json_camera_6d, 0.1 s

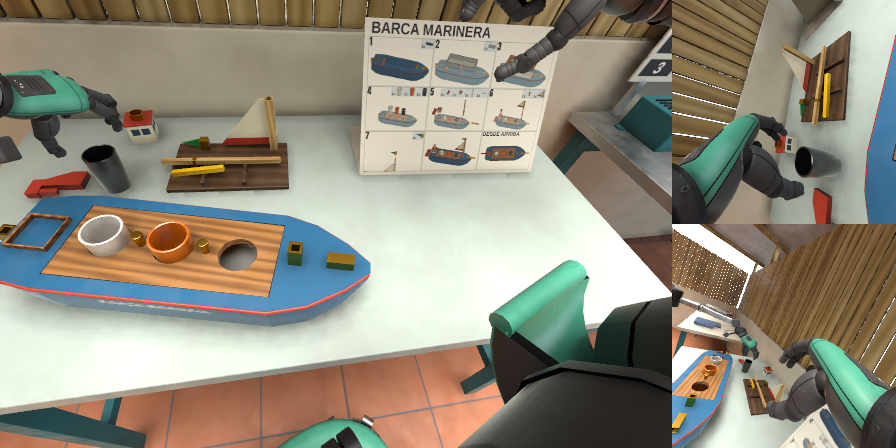R 170 -204 344, -73 46 50, -65 -70 -30, 61, tips 15 8 125, 24 84 125, 7 85 125, -10 40 66, -21 39 60. L -414 -146 516, -32 28 91, -65 64 -42, 75, tips 15 -2 125, 24 -93 126, 6 -92 125, -10 -40 66, -22 -39 60. Base. Head -32 43. Camera 464, 8 -63 -77
{"right": {"position": [0.170, -0.204, 0.344], "rotation": [-0.210, 0.550, -0.808, -0.652, -0.695, -0.303], "gripper": 0.061, "thumb": [0.015, 0.008, 0.125], "index": [0.024, 0.084, 0.125], "middle": [0.007, 0.085, 0.125], "ring": [-0.010, 0.040, 0.066], "little": [-0.021, 0.039, 0.060]}, "left": {"position": [-0.414, -0.146, 0.516], "rotation": [0.695, 0.718, 0.022, -0.645, 0.638, -0.420], "gripper": 0.075, "thumb": [0.015, -0.002, 0.125], "index": [0.024, -0.093, 0.126], "middle": [0.006, -0.092, 0.125], "ring": [-0.010, -0.040, 0.066], "little": [-0.022, -0.039, 0.060]}, "base": [0.000, 0.000, 0.000], "head": [-0.551, 0.749]}

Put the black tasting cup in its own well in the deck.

{"right": {"position": [0.170, -0.204, 0.344], "rotation": [-0.210, 0.551, -0.808, -0.652, -0.695, -0.304], "gripper": 0.061, "thumb": [0.015, 0.009, 0.125], "index": [0.024, 0.085, 0.125], "middle": [0.007, 0.085, 0.125], "ring": [-0.010, 0.040, 0.066], "little": [-0.021, 0.039, 0.060]}, "left": {"position": [-0.418, -0.140, 0.525], "rotation": [0.697, 0.716, 0.020, -0.645, 0.640, -0.418], "gripper": 0.076, "thumb": [0.015, -0.001, 0.125], "index": [0.024, -0.093, 0.126], "middle": [0.006, -0.092, 0.125], "ring": [-0.010, -0.040, 0.066], "little": [-0.021, -0.039, 0.060]}, "base": [0.000, 0.000, 0.000], "head": [-0.549, 0.749]}
